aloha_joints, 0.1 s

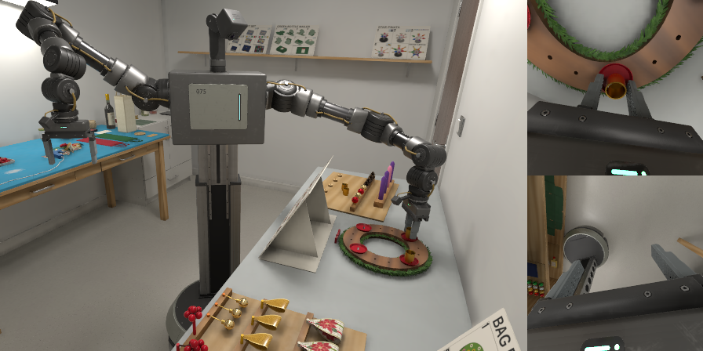R joints -13 128 6 133 -56 20 146, 344 -452 314, 0 0 -100, 0 -100 0, 110. L joints 57 65 -64 53 -78 -8 157, 448 664 54, 0 0 -100, -99 14 0, 37. Torso joints 836. Base. Camera 1397 -43 645, -92 16 -35, 16 99 3
[0.988, 1.131, -1.109, 0.931, -1.370, -0.146, 2.733, 0.34, -0.222, 2.240, 0.097, 2.322, -0.985, 0.350, 2.540, 1.00, 0.836, 0.000, 0.000, 0.000]

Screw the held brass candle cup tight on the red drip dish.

[0.989, 1.130, -1.110, 0.929, -1.369, -0.146, 2.732, 0.17, -0.223, 2.240, 0.097, 2.322, -0.984, 0.350, 2.540, 1.00, 0.836, 0.000, 0.000, 0.000]
